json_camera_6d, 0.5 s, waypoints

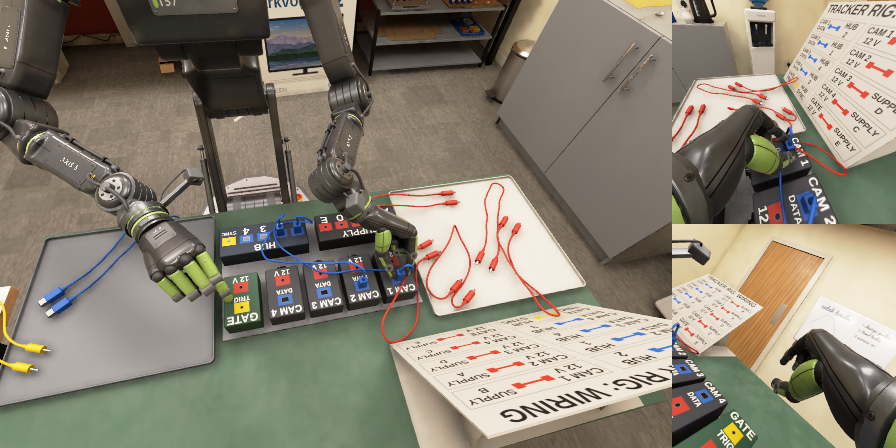R -170 105 476, 52 80 29, 50 -1 -87, 13, tips 15 27 124, 15 67 125, 6 44 74, -10 40 66, -21 39 60. L 125 91 615, 15 95 28, -98 19 -11, 3, tips 15 -33 124, 17 -57 126, 6 -45 63, -10 -43 56, -22 -42 51. Base. Camera 625, 5 -56 -82
{"right": {"position": [-0.170, 0.105, 0.476], "rotation": [0.693, -0.599, 0.401, 0.496, -0.007, -0.868], "gripper": 0.013, "thumb": [0.015, 0.027, 0.124], "index": [0.015, 0.067, 0.125], "middle": [0.006, 0.044, 0.074], "ring": [-0.010, 0.040, 0.066], "little": [-0.021, 0.039, 0.060]}, "left": {"position": [0.125, 0.091, 0.615], "rotation": [0.154, 0.261, -0.953, -0.977, 0.186, -0.107], "gripper": 0.003, "thumb": [0.015, -0.033, 0.124], "index": [0.017, -0.057, 0.126], "middle": [0.006, -0.045, 0.063], "ring": [-0.010, -0.043, 0.056], "little": [-0.022, -0.042, 0.051]}, "base": [0.000, 0.000, 0.000]}

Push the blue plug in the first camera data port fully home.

{"right": {"position": [-0.170, 0.105, 0.476], "rotation": [0.693, -0.599, 0.400, 0.496, -0.006, -0.868], "gripper": 0.014, "thumb": [0.015, 0.027, 0.124], "index": [0.016, 0.067, 0.125], "middle": [0.006, 0.044, 0.075], "ring": [-0.010, 0.040, 0.065], "little": [-0.021, 0.039, 0.060]}, "left": {"position": [0.122, 0.100, 0.633], "rotation": [0.129, 0.296, -0.946, -0.976, 0.209, -0.068], "gripper": 0.000, "thumb": [0.020, -0.074, 0.102], "index": [0.024, -0.017, 0.100], "middle": [0.006, -0.045, 0.063], "ring": [-0.011, -0.043, 0.056], "little": [-0.022, -0.042, 0.051]}, "base": [0.000, -0.001, 0.000]}
